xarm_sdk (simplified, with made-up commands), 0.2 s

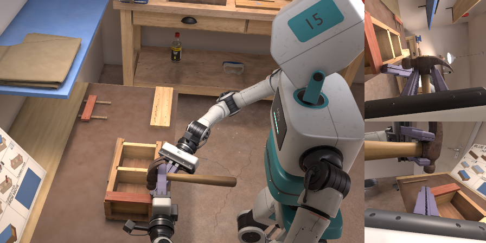R 504 149 968, 46 82 -33, 87 -49 1, 2. L 486 155 1076, 8 -100 0, 0 0 100, 32. Base. Camera 440 934 1974, 0 -75 -66, -100 -5 6
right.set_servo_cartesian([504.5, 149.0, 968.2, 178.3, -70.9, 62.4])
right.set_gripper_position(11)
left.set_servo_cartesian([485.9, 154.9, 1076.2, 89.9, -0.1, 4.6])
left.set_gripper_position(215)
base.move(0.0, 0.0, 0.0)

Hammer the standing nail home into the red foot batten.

right.set_servo_cartesian([504.1, 148.9, 968.1, 178.5, -70.8, 62.2])
right.set_gripper_position(91)
left.set_servo_cartesian([485.7, 154.8, 1077.4, 89.8, -0.1, 4.6])
left.set_gripper_position(6)
